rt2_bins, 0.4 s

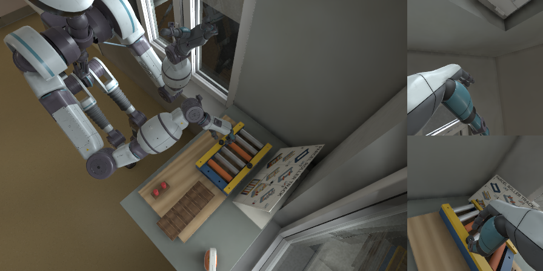R 765 145 919, 9 4 -99, 90 42 10, 33, tips 21 31 153, 30 85 155, 5 85 154. L 585 126 1449, 18 -66 73, -78 -55 -30, 119, tips 21 14 152, 30 -130 154, 6 -130 154. Base. Camera 1028 -362 1937, -29 39 -87, 78 62 2

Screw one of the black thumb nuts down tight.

0 128 128 124 128 128 129 184 128 128 128 128 128 128 128 128 128 128 128 128 128 128 128 0 128 128 128 128 128 128 128 128 128 128 128 128
